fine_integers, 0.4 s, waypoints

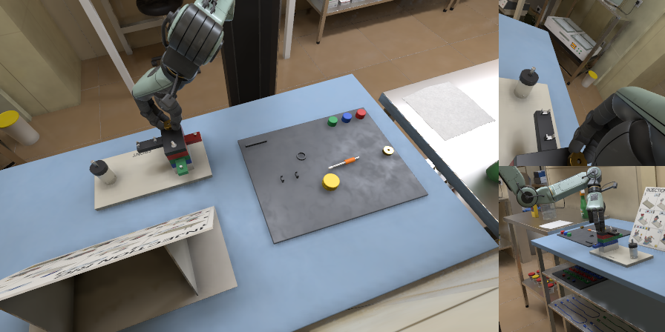R 570 -49 136, 1 0 -100, -20 -98 0, 15, tips 18 38 149, 31 71 150, 8 72 149, -14 52 67. Base. Camera 936 246 600, -51 -14 -85, -20 98 -4
57035,-4881,13615,31249,-3208,110,1489,1840,3773,14876,3054,7138,14998,790,7206,14949,-1413,5175,6717,0,0,0

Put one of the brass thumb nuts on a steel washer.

57151,-4793,13600,31289,-2842,-71,1664,1834,3661,14875,3058,7242,14999,788,7323,14951,-1417,5183,6719,5,0,-1
